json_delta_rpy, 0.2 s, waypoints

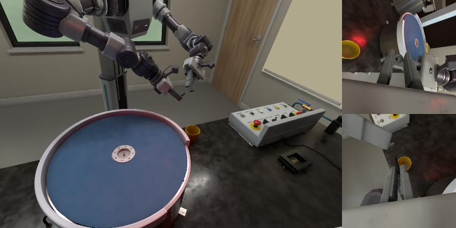R 498 -296 238, 65 36 -67, 53 -85 6, 8. L 526 -279 285, 13 -87 -48, -59 -45 67, 23. Camera 661 -908 610, -25 77 -59, 92 37 9

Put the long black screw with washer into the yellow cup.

{"right": {"position": {"x": -1.4, "y": 4.0, "z": -1.1}, "rotation": {"roll": -0.1, "pitch": -0.4, "yaw": 0.6}, "grip": 0.00}, "left": {"position": {"x": -4.4, "y": -7.8, "z": -11.9}, "rotation": {"roll": 0.0, "pitch": 0.0, "yaw": 0.1}, "grip": 0.13}}
